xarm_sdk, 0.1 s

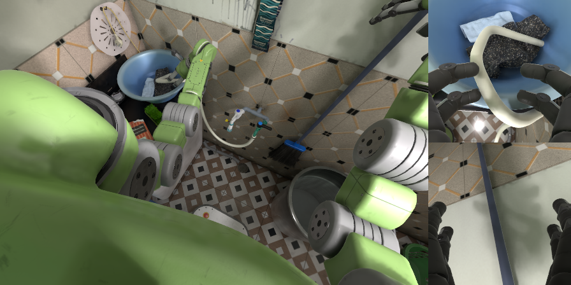R 677 -180 1386, 55 2 -84, 26 95 19, 126, tips 18 -74 147, 18 74 147, -18 74 147, -18 -74 147. L 602 516 1015, -2 68 -73, 100 4 0, 44, tips 18 30 131, 18 -30 130, -18 -31 131, -18 30 130. Camera 91 30 1635, 40 21 -89, 47 -88 0
right.set_servo_cartesian([676.8, -180.1, 1386.4, 167.1, 30.8, 158.2])
right.set_gripper_position(850)
right.move_thumb(18.4, -73.8, 146.7)
right.move_index(18.4, 73.6, 146.7)
right.move_middle(-18.4, 73.6, 146.7)
right.move_ring(-18.4, -73.7, 146.7)
left.set_servo_cartesian([601.5, 515.8, 1014.5, 179.6, -43.2, 92.6])
left.set_gripper_position(298)
left.move_thumb(18.5, 30.0, 130.8)
left.move_index(18.4, -30.3, 130.1)
left.move_middle(-18.4, -30.6, 130.8)
left.move_ring(-18.4, 30.0, 130.5)

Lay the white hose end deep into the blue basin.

right.set_servo_cartesian([676.8, -180.0, 1386.3, 167.1, 30.8, 158.2])
left.set_servo_cartesian([602.1, 516.0, 1023.4, 179.6, -43.2, 92.6])
left.set_gripper_position(297)
left.move_thumb(18.4, 29.9, 130.8)
left.move_index(18.4, -30.2, 130.2)
left.move_middle(-18.4, -29.5, 130.7)
left.move_ring(-18.4, 29.9, 130.2)
